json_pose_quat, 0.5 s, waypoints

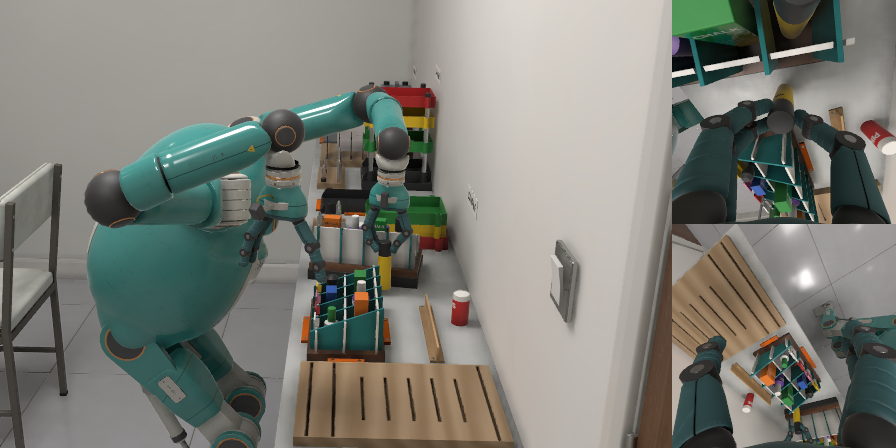R 226 -486 215, 0 0 -100, -87 49 0, 126, tips 0 -75 145, 12 74 146, -12 74 146. L 428 -71 99, -2 1 -100, 93 -38 -3, 20, tips 0 18 145, 12 -20 147, -12 -19 146. Base. Camera 315 -1813 754, 0 94 -33, 100 1 2
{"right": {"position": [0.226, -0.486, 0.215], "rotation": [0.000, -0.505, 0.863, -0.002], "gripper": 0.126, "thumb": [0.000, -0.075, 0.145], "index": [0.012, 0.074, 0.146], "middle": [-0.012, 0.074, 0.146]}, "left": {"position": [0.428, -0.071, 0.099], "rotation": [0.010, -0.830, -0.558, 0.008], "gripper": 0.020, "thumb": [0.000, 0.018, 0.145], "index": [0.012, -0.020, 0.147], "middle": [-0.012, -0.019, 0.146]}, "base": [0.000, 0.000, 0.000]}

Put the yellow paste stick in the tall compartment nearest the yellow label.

{"left": {"position": [0.418, -0.092, 0.174], "rotation": [0.008, -0.721, -0.693, 0.010], "gripper": 0.005, "thumb": [0.000, 0.004, 0.140], "index": [0.012, -0.007, 0.143], "middle": [-0.012, -0.009, 0.143]}}
